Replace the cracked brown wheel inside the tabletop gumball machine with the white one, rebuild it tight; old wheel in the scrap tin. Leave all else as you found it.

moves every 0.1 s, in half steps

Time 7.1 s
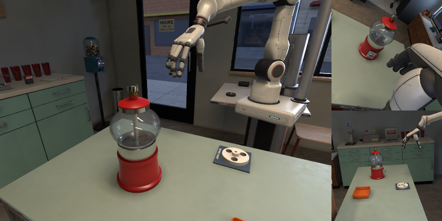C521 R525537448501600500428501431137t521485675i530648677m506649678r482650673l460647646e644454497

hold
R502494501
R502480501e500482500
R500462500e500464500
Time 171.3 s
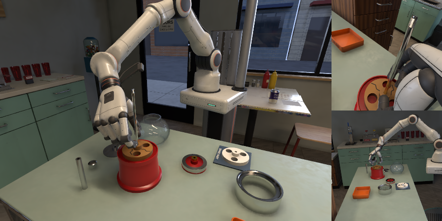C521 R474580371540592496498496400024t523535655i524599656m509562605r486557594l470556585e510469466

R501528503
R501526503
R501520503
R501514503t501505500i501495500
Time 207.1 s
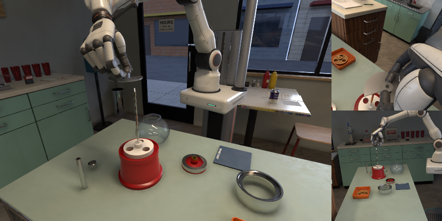C521 R469530379538592493488497401008t524545655i525585657m509564589r485561579l469560572e523453481

R538504460498492499500
R520518477
R508524491498498499500
R503516499
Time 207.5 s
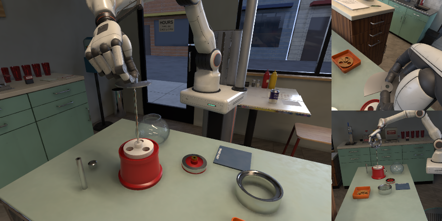C521 R475533373539592495492497400008t524545655i525585657m509564589r485561579l469560572e523455478

hold
hold
hold
hold
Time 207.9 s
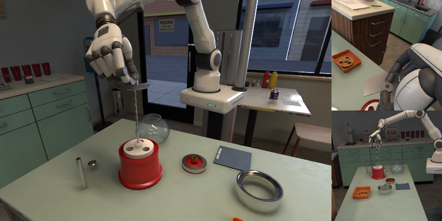C521 R475534373539592494492497400008t524545655i525585657m509564589r485561579l469560572e523455478

R501502503
R501508503502500501500
R501510503
R501510503
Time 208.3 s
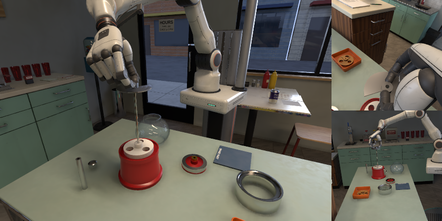C521 R475536373539592495492498400008t524545655i525585657m509564589r485561579l469560572e523455478

R501510503
R501508503
R501504503
hold
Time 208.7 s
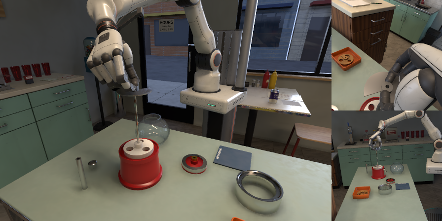C521 R475538373539592495492498400008t524545655i525585657m509564589r485561579l469560572e522455477

hold
hold
R501512503
R501528503
R501546503
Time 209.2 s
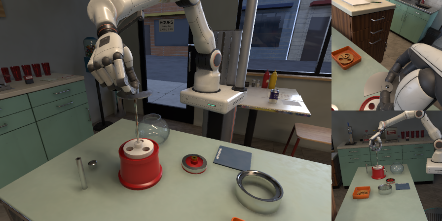C521 R475542373539592495492498400008t524545655i525585657m509564589r485561579l469560572e521456477

R499554502
R501560503499502502500
R501560503
R502558501
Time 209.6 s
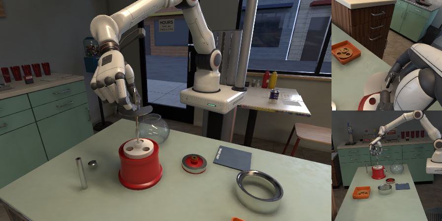C521 R475555373539592495492498400008t524545655i525585657m509564589r485561579l469560572e519458474

R500560500500502500500
R501560503
R501560503
R501558503
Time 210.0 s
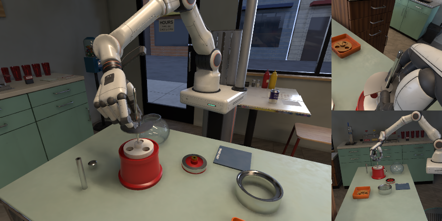C521 R475567373539592495491498400008t524545655i525584657m509564589r485561579l469560572e516462471

R501558503
R501550503
R501538503
R502524501
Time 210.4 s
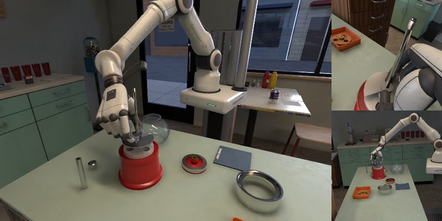C521 R475579373539592495491498400008t524545655i525584657m509564589r485561579l469560572e512466468

R501516503
R499508502
hold
hold
